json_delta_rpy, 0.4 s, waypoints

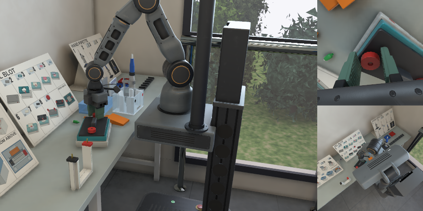R 366 150 72, 1 0 -100, -89 45 -1, 38. Base. Camera -199 1250 605, 24 -90 -37, -96 -27 4

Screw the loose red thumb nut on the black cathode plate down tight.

{"arm": {"position": {"x": -0.4, "y": -0.2, "z": 1.3}, "rotation": {"roll": -0.4, "pitch": -0.1, "yaw": 50.9}, "grip": 0.39}, "base": {"forward": 0.1, "left": 0.0, "turn_left": 0.0}}
